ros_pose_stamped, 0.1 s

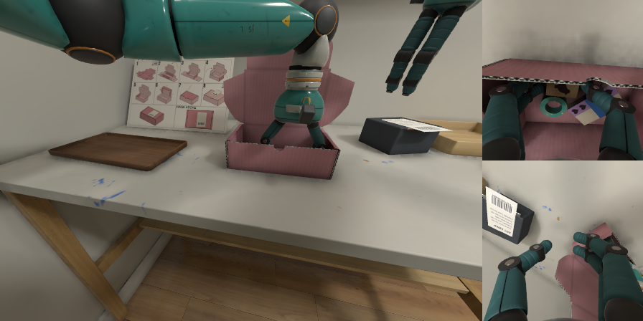R 559 -200 979, 20 1 -98, -75 64 -15, 32, tips 0 -25 146, 12 24 146, -12 24 146. L 524 -20 820, 0 1 -100, -3 100 1, 56, tips 0 37 145, 12 -35 147, -12 -37 147. Base. Head 12 28. Camera 191 19 988, 86 18 -47, 21 -98 0
right_pose: {position: {x: 0.5588, y: -0.1996, z: 0.9794}, orientation: {x: -0.421, y: 0.902, z: -0.040, w: 0.093}}
right_gripper: {position: 0.0321}
right_thumb: {thumb_x: 0.0000, thumb_y: -0.0252, thumb_z: 0.1455}
right_index: {index_x: 0.0115, index_y: 0.0243, index_z: 0.1463}
right_middle: {middle_x: -0.0115, middle_y: 0.0236, middle_z: 0.1462}
left_pose: {position: {x: 0.5237, y: -0.0197, z: 0.8200}, orientation: {x: 0.013, y: -1.000, z: -0.005, w: 0.001}}
left_gripper: {position: 0.0561}
left_thumb: {thumb_x: 0.0000, thumb_y: 0.0368, thumb_z: 0.1452}
left_index: {index_x: 0.0115, index_y: -0.0353, index_z: 0.1466}
left_middle: {middle_x: -0.0115, middle_y: -0.0375, middle_z: 0.1465}
base: {forward: 0.0000, left: 0.0000, turn_left: 0.000}
head: {pan: 0.210, tilt: 0.487}

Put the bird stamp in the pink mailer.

right_pose: {position: {x: 0.5591, y: -0.1999, z: 0.9793}, orientation: {x: -0.421, y: 0.902, z: -0.039, w: 0.093}}
right_gripper: {position: 0.0327}
right_thumb: {thumb_x: 0.0000, thumb_y: -0.0256, thumb_z: 0.1456}
right_index: {index_x: 0.0115, index_y: 0.0247, index_z: 0.1464}
right_middle: {middle_x: -0.0115, middle_y: 0.0240, middle_z: 0.1463}
left_pose: {position: {x: 0.5228, y: -0.0203, z: 0.8335}, orientation: {x: 0.013, y: -1.000, z: -0.007, w: 0.002}}
left_gripper: {position: 0.0599}
left_thumb: {thumb_x: 0.0000, thumb_y: 0.0369, thumb_z: 0.1449}
left_index: {index_x: 0.0115, index_y: -0.0395, index_z: 0.1473}
left_middle: {middle_x: -0.0115, middle_y: -0.0415, middle_z: 0.1471}
base: {forward: -0.0002, left: 0.0000, turn_left: 0.000}
